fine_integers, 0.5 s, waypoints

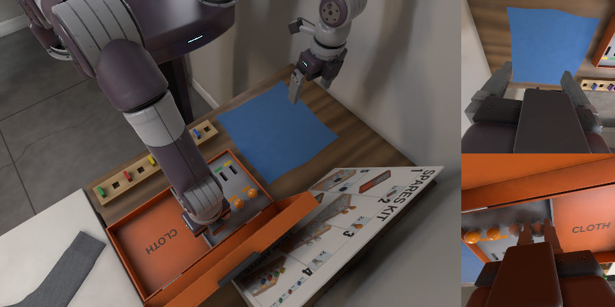R 534 -102 51, 0 1 -100, 13 -99 -1, 23. L 393 267 192, 0 0 -100, 0 -100 0, 94. Base. Camera 698 -140 710, -41 24 -88, 50 87 0
53401,-10158,5098,-31232,-2089,-83,2315,39348,26718,19183,31414,-2,-31,9400,0,0,0

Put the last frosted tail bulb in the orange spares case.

53388,-10157,4072,-31234,-2086,-89,1515,39348,26717,19184,31420,-2,-15,9400,-5,0,-2
